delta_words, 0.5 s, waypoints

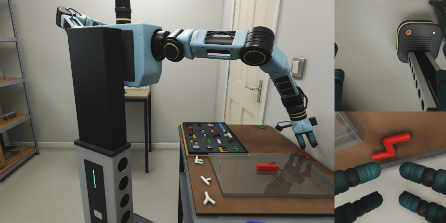R 573 380 768, 38 91 -15, 37 0 93, 16, tips 19 -16 109, 19 16 109, -19 17 109, -19 -16 109. L -273 136 1340, 0 100 0, 86 0 -51, 112, tips 19 66 131, 19 -66 131, -19 -66 131, -19 66 131. Base. Camera 430, 0 29 96, 100 -1 0

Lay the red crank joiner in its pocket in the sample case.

R right 9 down 29 near 4 close 6t500502499i500498499m500496498r500503498 L right 0 tipaway 0
